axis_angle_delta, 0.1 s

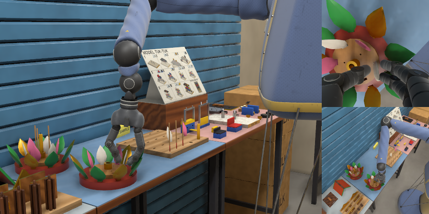R 624 7 60, 10 1 -99, -99 -13 -10, 18, tips 0 -21 176, 15 19 178, -15 19 178. Base. Camera 274 1370 503, 16 -97 -19, -99 -16 -1

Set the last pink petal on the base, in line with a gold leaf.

position: -0.1 0.0 0.6; rotation: 0.98 0.19 0.03 0.1; gripper: 1.9; thumb: 0.0 -0.1 0.0; index: 0.0 0.0 0.0; middle: 0.0 0.0 0.0
base: 0.0 0.0 0.0
